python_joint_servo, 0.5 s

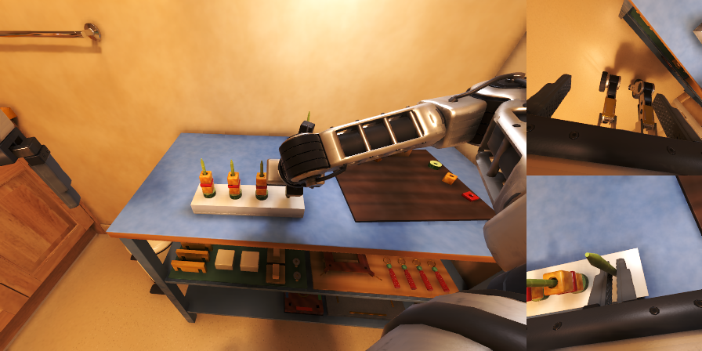R joints 93 59 -106 134 -135 90 107, 424 -264 909, 54 -30 -79, -49 -87 0, 8. L joints 109 45 -87 108 -72 101 -115, 397 169 1054, 0 0 -100, 0 -100 0, 110. Torso joints 371. Camera 116 -37 1252, 68 -34 -65, -44 -90 0
right.servo_j([1.630, 1.036, -1.847, 2.332, -2.348, 1.574, 1.874])
right.gripper.move(0.008)
left.servo_j([1.905, 0.779, -1.516, 1.881, -1.250, 1.769, -2.000])
left.gripper.move(0.110)
torso.move(0.371)

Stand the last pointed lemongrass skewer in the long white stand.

right.servo_j([1.563, 1.021, -1.878, 2.307, -2.430, 1.542, 1.906])
right.gripper.move(0.007)
